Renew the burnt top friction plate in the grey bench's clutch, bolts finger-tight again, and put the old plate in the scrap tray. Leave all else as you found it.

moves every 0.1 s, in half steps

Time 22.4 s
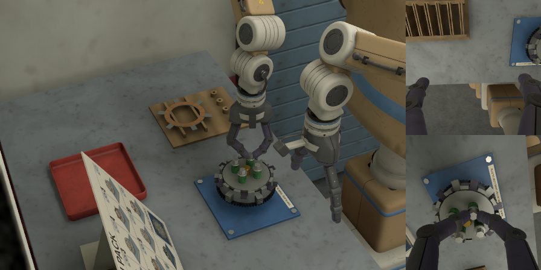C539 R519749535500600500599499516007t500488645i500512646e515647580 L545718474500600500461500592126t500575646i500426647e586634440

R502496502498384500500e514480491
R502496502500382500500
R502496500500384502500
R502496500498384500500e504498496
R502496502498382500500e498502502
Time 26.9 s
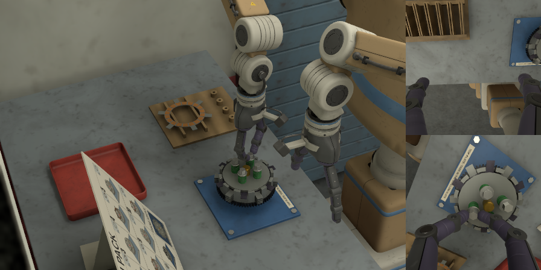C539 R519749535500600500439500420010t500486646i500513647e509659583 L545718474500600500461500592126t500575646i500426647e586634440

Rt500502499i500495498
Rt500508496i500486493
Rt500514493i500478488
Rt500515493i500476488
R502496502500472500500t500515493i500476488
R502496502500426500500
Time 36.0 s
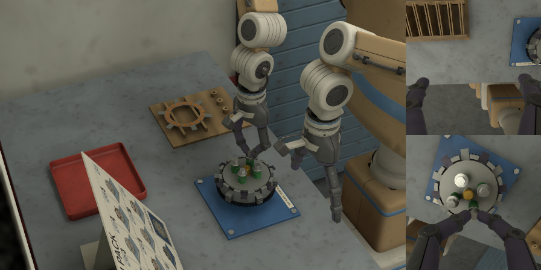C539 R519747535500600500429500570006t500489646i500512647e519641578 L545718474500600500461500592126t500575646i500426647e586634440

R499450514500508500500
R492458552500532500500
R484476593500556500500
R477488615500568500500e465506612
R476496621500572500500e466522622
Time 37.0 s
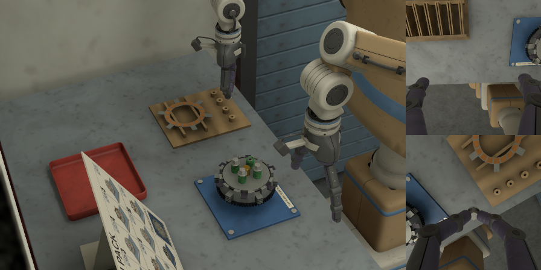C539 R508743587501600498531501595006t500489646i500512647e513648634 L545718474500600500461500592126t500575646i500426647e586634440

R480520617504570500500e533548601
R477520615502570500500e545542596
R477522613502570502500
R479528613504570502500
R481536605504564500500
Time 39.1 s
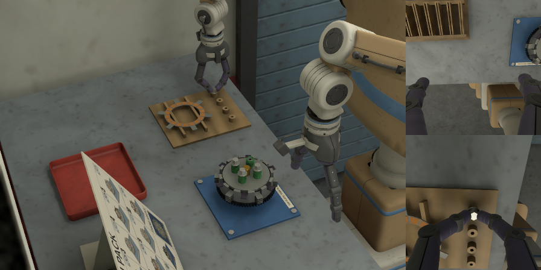C539 R500771628500600500592500538006t500489646i500512647e528674664 L545718474500600500461500592126t500575646i500426647e586634440

hold
hold
R502496496
hold
hold
hold
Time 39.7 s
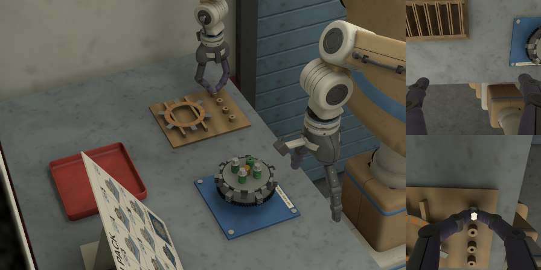C539 R500771627500600500592500538006t500489646i500512647e528674664 L545718474500600500461500592126t500575646i500426647e586634440

R502494498t500508497i500486494e500508504
Rt500499500i500499500
Rt500498500i500502500
R504490498t500496500i500504500
R504470498t500494499i500506499
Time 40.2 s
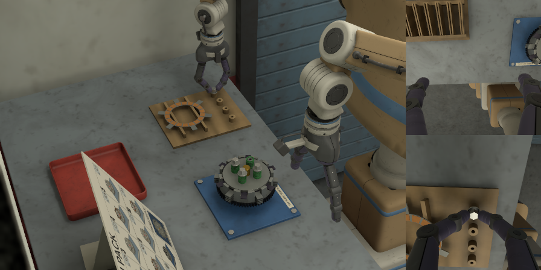C539 R499770627500600500592500538010t500487646i500514647e528675664 L545718474500600500461500592126t500575646i500426647e586634440

R504444492500506500500
R508426464500526500500t500497500i500503500
R513420431500548500500
R515438403500568498500i500499500
R517460383500582498500i500499500e432446413
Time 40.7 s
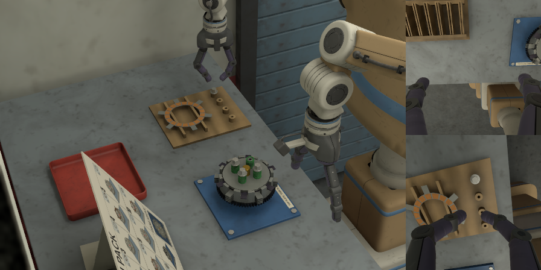C539 R501753614499600499600501505020t500482646i500519647e523668659 L545718474500600500461500592126t500575646i500426647e586634440

R520472379502586498500e431440395
R520472379500588498500e443454391
R522474377498590498500e453466386
R522474375498590498500e464464380
R520472377498588500500e478462379
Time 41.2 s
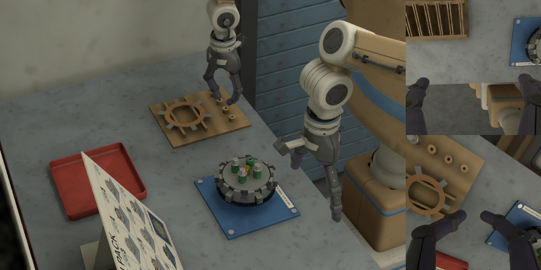C539 R506746580500600500571501429019t500482646i500518647e509655629 L545718474500600500461500592126t500575646i500426647e586634440

R520474377500588500500e486476381
R522478377498590500500e494490382
R522482375498590500500e502496384
R520488379498588500500e515494385
R518494381498588500500e523504387
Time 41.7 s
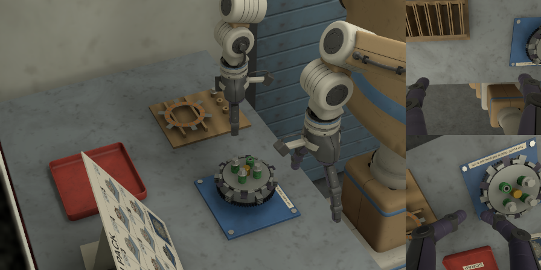C539 R511741546500600501494501400019t500482646i500518647e509650595 L545718474500600500461500592126t500575646i500426647e586634440

R518498381498588500500e529516391
R517504395498578500500
R511516431498552502500
R505524470498526502500
R502518492
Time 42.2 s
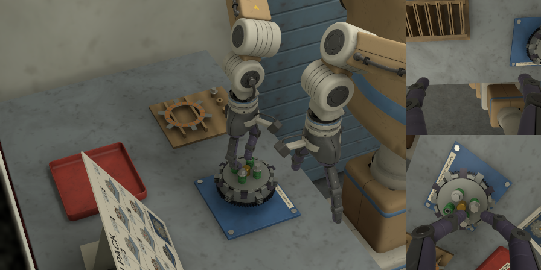C539 R514744523501600501440501420019t500482646i500518647e515656573 L545718473500600500461500592126t500575646i500426647e586634440

hold
hold
hold
hold
hold
R500498504
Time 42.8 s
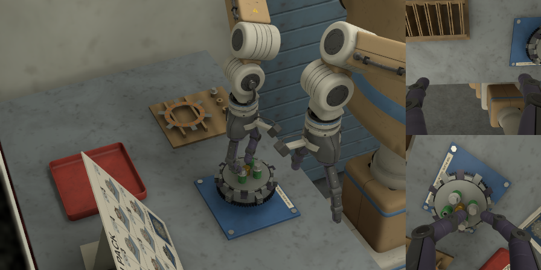C539 R514745522500600500439500421019t500482646i500518647e515657573 L545718473500600500461500592126t500575646i500426647e586634440

R500498506
hold
hold
hold
R502506502500502500500
R502516502t500505500i500495500
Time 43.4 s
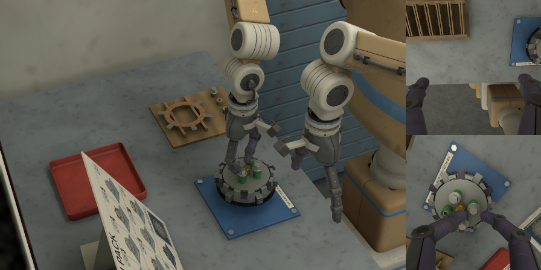C539 R514746523500600500439500421019t500482646i500518647e515657573 L545718474500600500461500592126t500575646i500426647e586634440

R502520502
R502516502t500505500i500495500
R500508504t500505500i500494500
Rt500501500i500494500
R502498502t500501499i500498499
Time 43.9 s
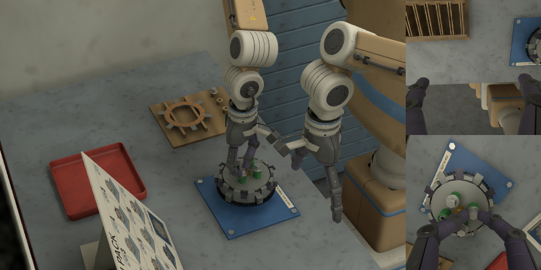C539 R514750523500600500438500421009t500487647i500512648e514660573 L545718474500600500461500592126t500575646i500426647e586634440

Rt500507497i500489495
R502498502500492500500t500514494i500481491
R502498502500452500500t500517492i500477488
R502498502498406500500e508480496
R502498504498386500500t500517492i500476488
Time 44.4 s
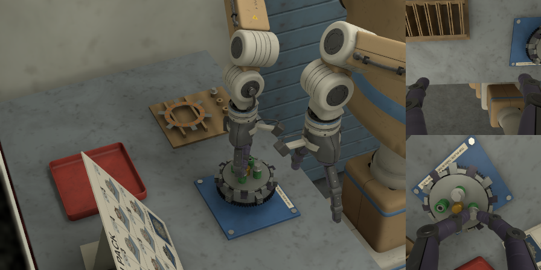C539 R514750523500600500471500404007t500488646i500511647e515658573 L545718474500600500461500592126t500575646i500426647e586634440

R502496502500384500500
R502496502500382500500
R502498502500382500500e518474489
R502498502500382500500
R502496502500382502500
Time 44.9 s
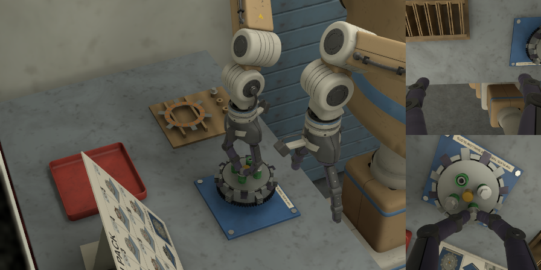C539 R514750523500600500580500440007t500488646i500511647e519651571 L545718474500600500461500592126t500575646i500426647e586634440

R500496502500382502500e510490494
R500498502500382500500e504498496
R500498502500382500500e502500498
R502498502498382500500e502500498
R502498502498382502500e500502498
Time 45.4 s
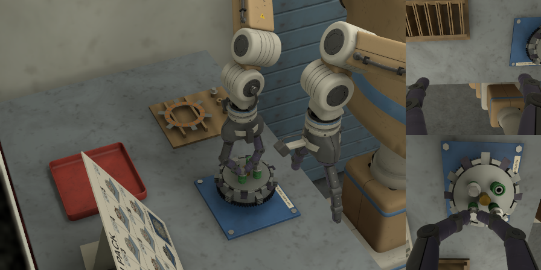C539 R514750523501600500593499537006t500488646i500512647e520649570 L545718474500600500461500592126t500575646i500426647e586634440

R502498502498384502500e500502498
R502498502500384500500e502502496
R502498502500382500500e500504498
R502498502498386500500e496506500
R502498502498382500500e498504500
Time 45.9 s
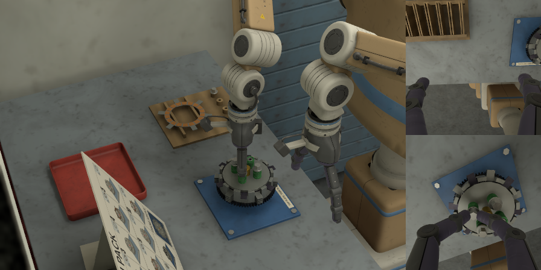C539 R514750523501600501496499600007t500488646i500512647e520649570 L545718474500600500461500592126t500575646i500426647e586634440

R502498502498384500500e502500498
R502496502498384500500e500502500
R502498502498384500500e498502500
R502498502498382500500t500512495i500481491e498502500
R502498502498384500500t500504499i500493498e498504500
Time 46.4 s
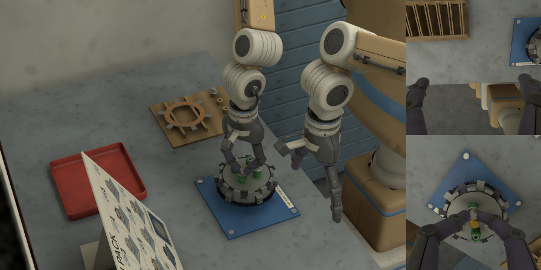C539 R514750523500600500409499541007t500488646i500512647e520648570 L545718474500600500461500592126t500575646i500426647e586634440

R502498502498394498500t500499500i500501500
R502498502500432498500t500497500i500503500
R502498502500478500500t500495500i500505500
Rt500494500i500506500
R500498502500500500500t500496500
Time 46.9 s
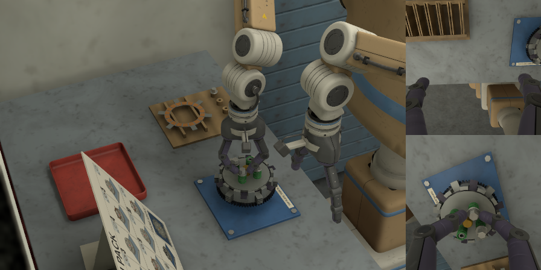C539 R514750523500600500400500500018t500482646i500517647e521647570 L545718473500600500461500592126t500575646i500426647e586634440

Rt500499500i500502500
hold
R502496504500508500500
R502496502500550500500
R502498502500594500500
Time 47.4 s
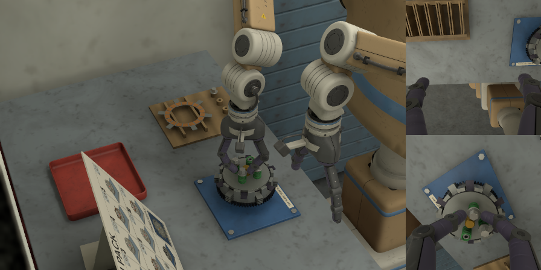C539 R514750523500600500404500526020t500482646i500518647e521648570 L545718473500600500461500592126t500575646i500426647e586634440

R500498504500614500500
R500496504500618502500
R502496502500616500500
R502498502500616500500
R502498502502618500500
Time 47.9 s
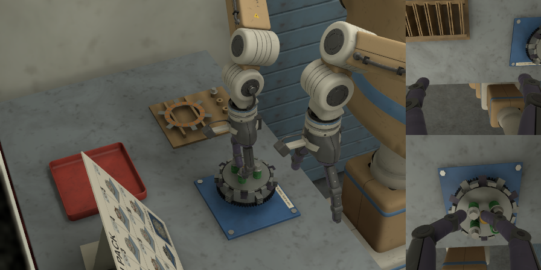C539 R514750523501600500482500598020t500482646i500518647e516655573 L545718474500600500461500592126t500575646i500426647e586634440

R502498502502616500500
R502498502500618502500
R502498504500616502500e498510498
R502498504500618500500e502502496
R502498502500620500500e502502496
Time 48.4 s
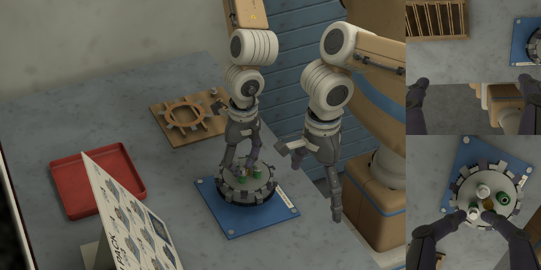C539 R514750523500600500581500559020t500482646i500518647e514659573 L545718474500600500461500592126t500575646i500426647e586634440

R502498502500618500500e502502496
R502496502500618500500e502502496
R502496502500614500500e502502496
R502498502500618500500e502502496
R502498502500616500500e502502496
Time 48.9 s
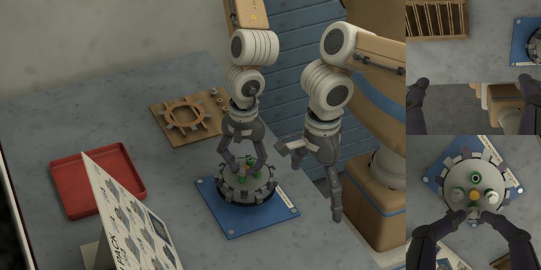C539 R514750523499600500588501453019t500482646i500518647e514659573 L545718474500600500461500592126t500575646i500426647e586634440

R502498502500618498500e502502496
R502498502500616498500e502502496
R500498504500616500500e500500500
R502496504500618500500e500504498
R502496502500618500500t500505500i500494500e500504498
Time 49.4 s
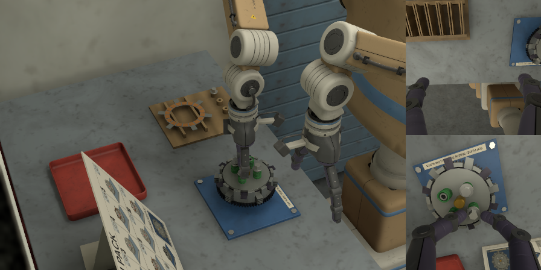C539 R514749523500600500497500400019t500482646i500518647e514659573 L545718474500600500461500592126t500575646i500426647e586634440

R502498502500612500500e502502496
R502500502500600500500t500505500i500494500
R502500502500560500500t500505500i500494500e500506498
Rt500500499i500494500
Rt500504498i500494497
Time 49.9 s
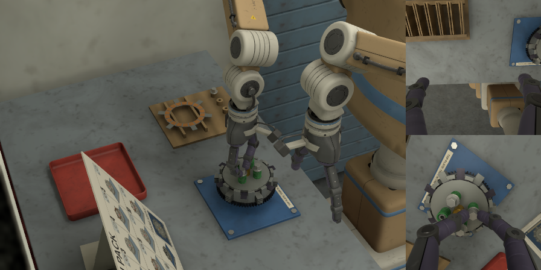C539 R514750523500600500442500418009t500486646i500512648e514660573 L545718474500600500461500592126t500575646i500426647e586634440

R500498504500500500500t500510496i500485493
R502498504500492500500t500516493i500478488
R502498504500450500500t500517492i500477487
R502498502500406500500t500517492i500476487
R502498504500388500500
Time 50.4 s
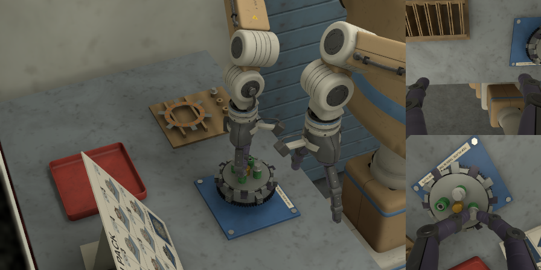C539 R514750523500600500486500401007t500488646i500511647e515658573 L545718474500600500461500592126t500575646i500426647e586634440

R502496504500384500500e512476493
R500496502500382500500
R500498502500380500500e516474491
R500498502500384500500
R500496502500382500500
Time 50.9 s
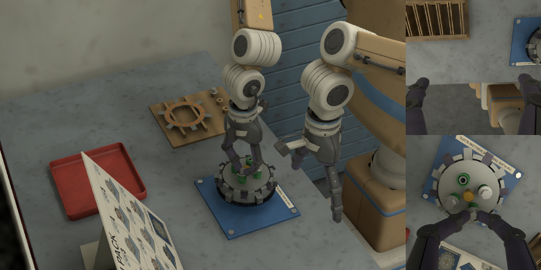C539 R514750523500600500583500445006t500488646i500511647e518651571 L545718474500600500461500592126t500575646i500426647e586634440

R500496502498380500500
R502496502498384500500e508490496
R502496502498382502500e504498496
R502496502500382502500e500504498
R502496502500384502500e500504498
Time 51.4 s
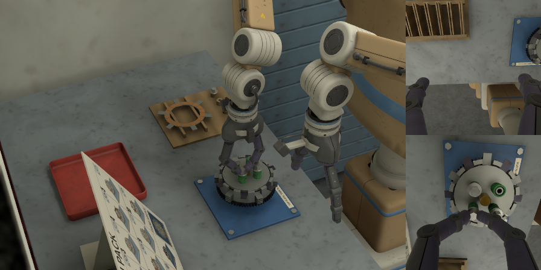C539 R514750523500600500591500541006t500488646i500511647e520649570 L545718474500600500461500592126t500575646i500426647e586634440

R502498502498382500500
R502498502498380500500e500502498
R502496502500382500500e498506498
R502496500500384500500e498506498
R502496502498382500500
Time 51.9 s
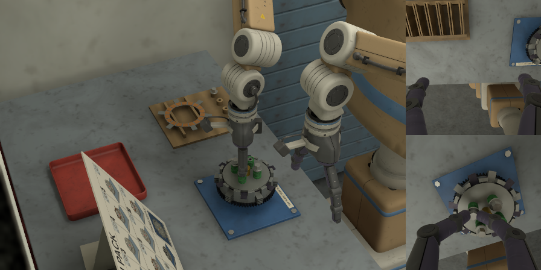C539 R514750523501600501491499600006t500488646i500512647e520649570 L545718474500600500461500592126t500575646i500426647e586634440

R502496502498384500500e500500500
R502496502498384500500e496506502
R502496502498384500500e498504500
R502496502498382500500t500512495i500481491e500500500
R502498502498382500500t500504499i500493498
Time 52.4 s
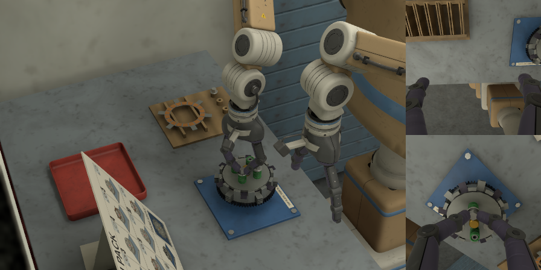C539 R514750523500600500411500546007t500488646i500512647e520648570 L545718474500600500461500592126t500575646i500426647e586634440

R502498502500390500500t500499500i500501500
R502498502500434500500t500497500i500504500
R500498502500478498500t500495500i500505500
Rt500494500i500505500
Rt500496500i500504500
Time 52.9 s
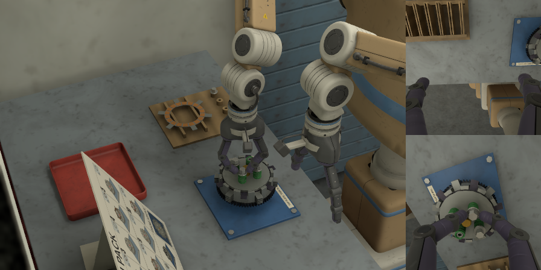C539 R514750523500600500400500495018t500482646i500517647e523646569 L545718473500600500461500592126t500575646i500426647e586634440

R502496502500508500500t500499500i500502500
R502496502500550500500
R502498504500596500500
R502498504500612502500
R502498502500616502500
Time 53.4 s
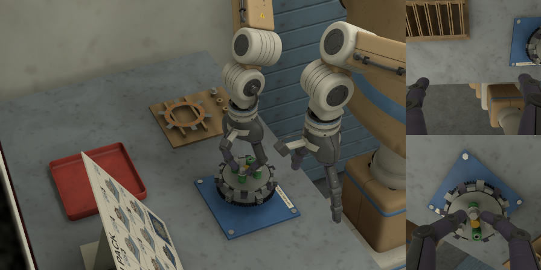C539 R514749523500600500421500561019t500482646i500518647e520649571 L545718474500600500461500592126t500575646i500426647e586634440

R502498502500618500500
R502496502500618500500
R500496502500618500500
R502498502502616500500
R502498504502616500500
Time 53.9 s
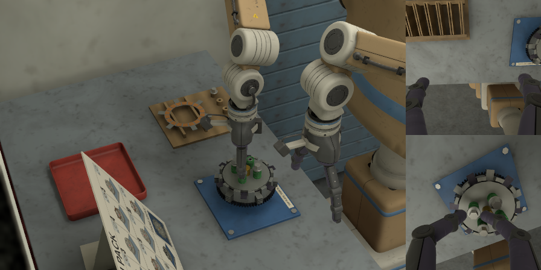C539 R514749523500600500520500598019t500482646i500518647e515656573 L545718474500600500461500592126t500575646i500426647e586634440

R502498504500618500500
R502498502500620500500e498510498
R502498502502618500500
R502496502502616500500e502502496
R502498502500620500500e502498498
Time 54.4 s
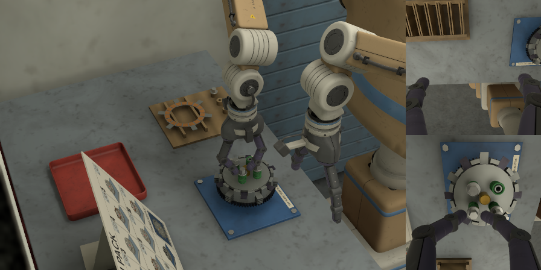C539 R514749523500600500597500524019t500482646i500518647e514659573 L545718474500600500461500592126t500575646i500426647e586634440

R502498502500618502500e502498498
R502498502500618500500e502502496
R502498502500616500500e500504498
R502498504500618500500e502502496
R502496504500618500500e502502496
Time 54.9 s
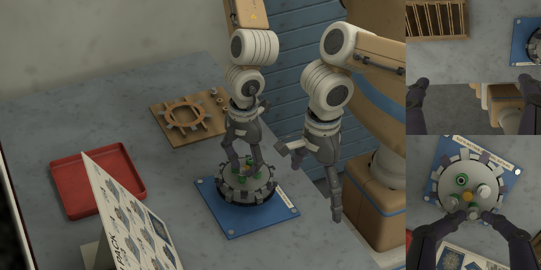C539 R514749523500600500563500423019t500482646i500518647e514659573 L545718474500600500461500592126t500575646i500426647e586634440

R502496502500618500500e500504498
R500498502500618500500e502502496
R500498502500618500500t500505500i500494500e502502496
R502498502500614500500e502502496
R502500502500604500500t500505500i500494500
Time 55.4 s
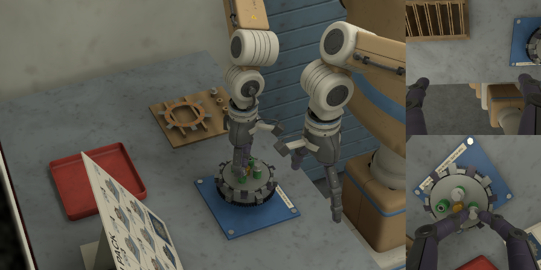C539 R514749523500600501459500409011t500486646i500514647e514659573 L545718474500600500461500592126t500575646i500426647e586634440

R502500502500564500500t500500499i500494500
R502498504t500499500i500494500
Rt500504499i500495498
R502498504500500500500t500511496i500487493
Rt500516493i500478488
R502498504500492500500t500517492i500476487
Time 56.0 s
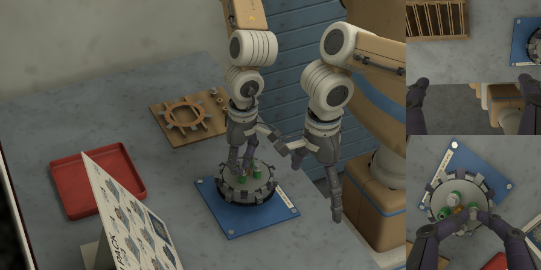C539 R514750523500600500443500418007t500487646i500511647e514661573 L545718473500600500461500592126t500575646i500426647e586634440

R502498502500450500500t500516493
R502498502500406500500t500515493e510476496
R502498502500386500500
R502496502500384500500
R502496504500382500500
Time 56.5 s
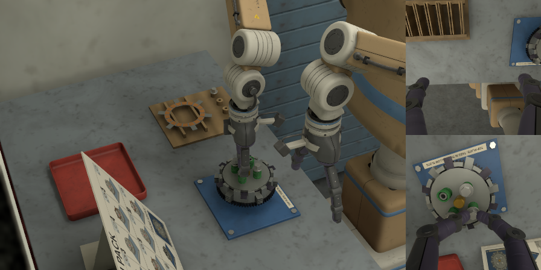C539 R514750523500600500520500402007t500488646i500511647e516656572 L545718473500600500461500592126t500575646i500426647e586634440

R502498502500380500500
R500498502500380500500e516474491
R500496502500382500500
R500496502500384500500
R500496502500382500500
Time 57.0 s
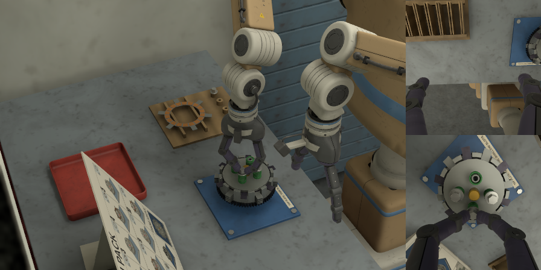C539 R514750523500600500597500476007t500488645i500511647e519649571 L545718474500600500461500592126t500575646i500426647e586634440

R500496502498382500500e506496496
R500496502498382502500e500502500
R500496502498384502500e500502498
R502498502500382502500e498504498
R502498502500382500500e498506498
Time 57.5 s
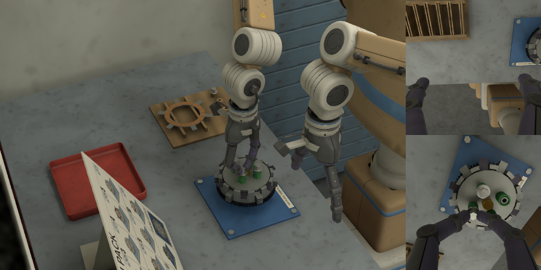C539 R514749523500600500563500577007t500488645i500511647e520649570 L545718474500600500461500592126t500575646i500426647e586634440

R500496502498384500500
R500496502498382500500e500500500
R502498502498382500500e496506500
R502498500498384500500e500502498
R502496500498384500500e500504498
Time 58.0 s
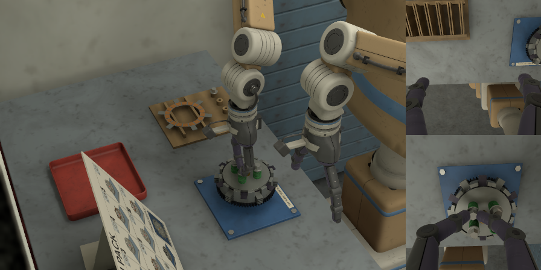C539 R514749523500600500459500591007t500488645i500511647e520648570 L545718474500600500461500592126t500575646i500426647e586634440

R502496502498380500500e498506500
R502496502498382500500t500512495i500482492e500500500
R502498502498382500500t500504499i500494498
R502498502498392500500t500499500i500501500
R502498502500432500500t500497500i500504500
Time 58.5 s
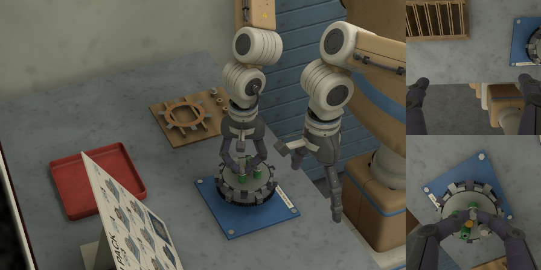C539 R514749523500600500401500515007t500487646i500512647e522646569 L545718474500600500461500592126t500575646i500426647e586634440

Rt500495500i500505500
hold
R502498502500500500500t500498500i500504500
Rt500499500i500502500
R502496502500508500500
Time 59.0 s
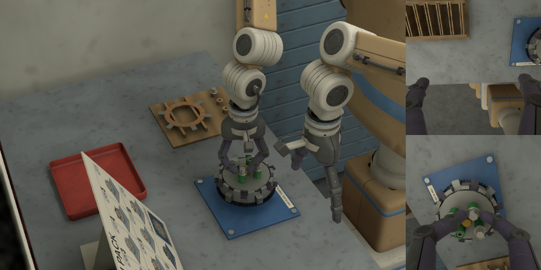C539 R514749523500600500400500494018t500483646i500518647e523646569 L545718474500600500461500592126t500575646i500426647e586634440

R500496502500550500500t500499500
R500498502500594500500
R502498504500614500500
R502498504500618500500
R502496502500620500500
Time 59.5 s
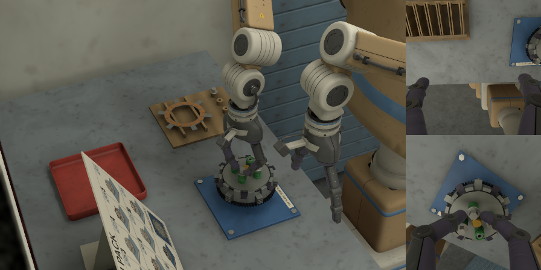C539 R514749523500600500428500569019t500482646i500518647e519650571 L545718473500600500461500592126t500575646i500426647e586634440

R502496502500618500500
R502498502500618502500
R502498504502618500500
R502498504502616500500
R502498502500618500500
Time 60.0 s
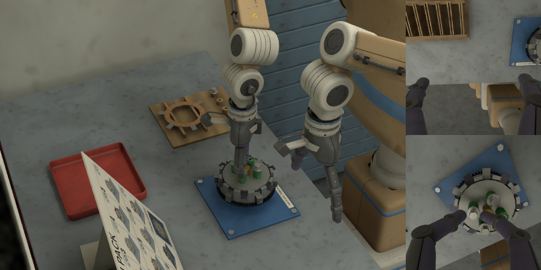C539 R514749523500600500531500595019t500482646i500518647e515657573 L545718474500600500461500592126t500575646i500426647e586634440

R502498502500618500500e496514500
R502498502502616500500e502504496
R502496502502618500500e502498498
R502496502500618500500e502500496
R502498502500618502500e500502498
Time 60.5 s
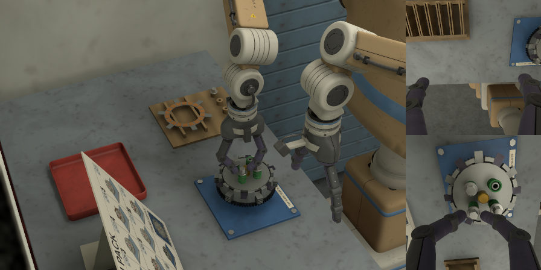C539 R514749523500600500599500513019t500482646i500518647e514659573 L545718473500600500461500592126t500575646i500426647e586634440

R502498502500618500500e502502496
R502498502500618500500e502502496
R502498504500616500500e502502496
R502498502500616500500e502498498
R500498502500616500500e502502496
